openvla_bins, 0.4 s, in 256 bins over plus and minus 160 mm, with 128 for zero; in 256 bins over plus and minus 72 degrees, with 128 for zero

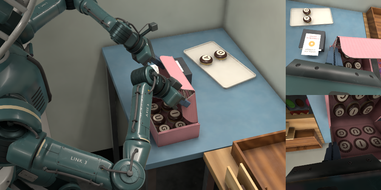R 135 24 1334, 64 35 69, -46 -55 70, 2. L 70 -109 1492, 68 46 57, 15 67 -73, 2. Base. Camera 1877, -1 -76 -65

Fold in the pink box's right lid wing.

108 140 137 140 156 121 8 111 147 129 132 132 97 8 128 128 128
